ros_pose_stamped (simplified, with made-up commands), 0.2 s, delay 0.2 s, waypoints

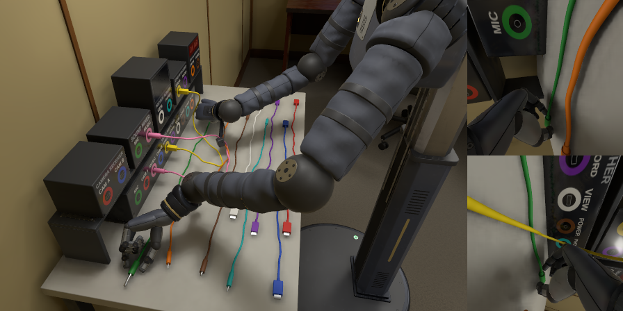R 551 -211 11, -1 -79 -62, 100 -4 5, 13, tips 13 27 124, 15 67 125, 6 43 74, -10 41 66, -21 39 60. L 570 429 11, 5 79 -61, -100 2 -5, 12, tips 13 -28 124, 15 -66 126, 7 -43 74, -10 -40 66, -21 -39 60. Base. Camera 265 830 673, 15 -77 -61, -98 -19 0
right_pose: {position: {x: 0.5505, y: -0.2114, z: 0.0110}, orientation: {x: 0.657, y: 0.615, z: -0.300, w: 0.317}}
right_gripper: {position: 0.0132}
right_thumb: {thumb_x: 0.0129, thumb_y: 0.0269, thumb_z: 0.1241}
right_index: {index_x: 0.0153, index_y: 0.0668, index_z: 0.1253}
right_middle: {middle_x: 0.0063, middle_y: 0.0435, middle_z: 0.0743}
right_ring: {ring_x: -0.0099, ring_y: 0.0406, ring_z: 0.0657}
right_little: {little_x: -0.0215, little_y: 0.0388, little_z: 0.0595}
left_pose: {position: {x: 0.5698, y: 0.4293, z: 0.0107}, orientation: {x: -0.636, y: 0.635, z: 0.291, w: 0.329}}
left_gripper: {position: 0.0121}
left_thumb: {thumb_x: 0.0126, thumb_y: -0.0277, thumb_z: 0.1242}
left_index: {index_x: 0.0152, index_y: -0.0662, index_z: 0.1256}
left_middle: {middle_x: 0.0066, middle_y: -0.0434, middle_z: 0.0737}
left_ring: {ring_x: -0.0099, ring_y: -0.0402, ring_z: 0.0659}
left_little: {little_x: -0.0209, little_y: -0.0388, little_z: 0.0598}
base: {forward: 0.0000, left: 0.0000, turn_left: 0.000}

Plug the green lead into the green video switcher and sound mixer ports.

right_pose: {position: {x: 0.5507, y: -0.2118, z: 0.0096}, orientation: {x: 0.657, y: 0.615, z: -0.300, w: 0.317}}
right_gripper: {position: 0.0047}
right_thumb: {thumb_x: 0.0149, thumb_y: 0.0328, thumb_z: 0.1242}
right_index: {index_x: 0.0154, index_y: 0.0599, index_z: 0.1254}
right_middle: {middle_x: 0.0062, middle_y: 0.0435, middle_z: 0.0745}
right_ring: {ring_x: -0.0099, ring_y: 0.0406, ring_z: 0.0658}
right_little: {little_x: -0.0208, little_y: 0.0394, little_z: 0.0589}
left_pose: {position: {x: 0.5704, y: 0.4299, z: 0.0096}, orientation: {x: -0.631, y: 0.639, z: 0.288, w: 0.331}}
left_gripper: {position: 0.0037}
left_thumb: {thumb_x: 0.0152, thumb_y: -0.0329, thumb_z: 0.1242}
left_index: {index_x: 0.0161, index_y: -0.0577, index_z: 0.1258}
left_middle: {middle_x: 0.0065, middle_y: -0.0434, middle_z: 0.0738}
left_ring: {ring_x: -0.0099, ring_y: -0.0403, ring_z: 0.0658}
left_little: {little_x: -0.0207, little_y: -0.0387, little_z: 0.0598}
base: {forward: 0.0003, left: 0.0000, turn_left: -0.001}
